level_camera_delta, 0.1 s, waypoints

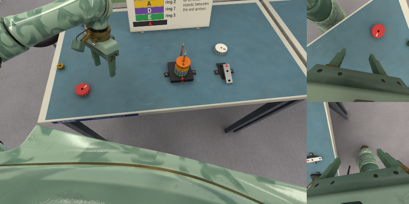R 473 356 118, 0 100 0, 35 0 -94, 110. L -177 427 345, -13 97 -18, -78 1 63, 70. Base. Head 12 64. Camera 543, 0 90 43, 100 0 0

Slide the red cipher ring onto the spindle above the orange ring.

R500500501500500500500 L471510494498510502500 B499500500
